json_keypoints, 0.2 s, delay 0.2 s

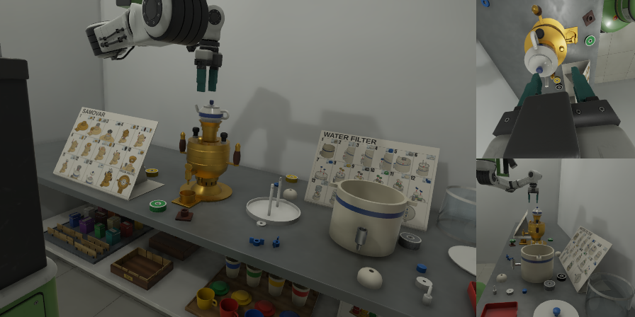R 677 140 403, 1 1 -100, -100 -1 -1, 59. Base. Camera -214 -447 469, 86 43 -28, 46 -88 9
{"arm": {"points": [676.7, 138.6, 522.8, 717.1, 140.0, 403.1, 637.7, 139.1, 402.6]}, "base": [0.0, 0.0, 0.000]}

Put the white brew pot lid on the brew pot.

{"arm": {"points": [600.4, 137.4, 522.6, 656.8, 139.1, 402.4, 542.9, 137.9, 402.8]}, "base": [0.0, -0.1, 0.000]}
